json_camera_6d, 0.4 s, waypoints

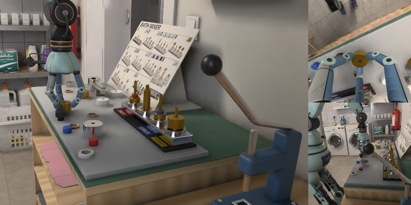R -260 -1 937, -4 96 28, 46 -23 86, 34, tips 0 -25 146, 22 13 146, -21 13 146. Base. Camera 325, 5 -96 -28
{"arm": {"position": [-0.260, -0.001, 0.937], "rotation": [-0.887, -0.167, 0.430, 0.460, -0.234, 0.857], "gripper": 0.034, "thumb": [0.000, -0.025, 0.146], "index": [0.022, 0.013, 0.146], "middle": [-0.021, 0.013, 0.146]}, "base": [0.000, 0.000, 0.000]}

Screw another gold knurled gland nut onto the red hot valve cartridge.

{"arm": {"position": [-0.220, -0.032, 0.935], "rotation": [-0.997, -0.059, 0.046, 0.061, -0.286, 0.956], "gripper": 0.019, "thumb": [0.000, -0.009, 0.140], "index": [0.002, 0.001, 0.136], "middle": [-0.001, 0.001, 0.136]}, "base": [0.000, 0.000, 0.000]}
